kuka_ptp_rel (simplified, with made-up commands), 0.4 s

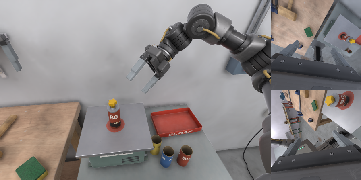R joints 100 51 -74 104 -67 47 145, 475 -184 494, -18 76 -62, 25 -57 -78, 110. L joints 143 6 -140 67 -80 63 132, 568 211 582, 0 0 -100, 0 -100 0, 110. Torso joints 932. Base. Camera 131 -33 754, 74 -30 -61, -37 -93 0

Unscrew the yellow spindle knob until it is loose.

R: PTP_REL {A1 9.92, A2 -17.69, A3 -18.31, A4 -9.28, A5 -1.46, A6 -3.07, A7 -1.74}
L: PTP_REL {A1 0.00, A2 0.06, A3 0.09, A4 0.08, A5 -0.01, A6 -0.09, A7 0.06}
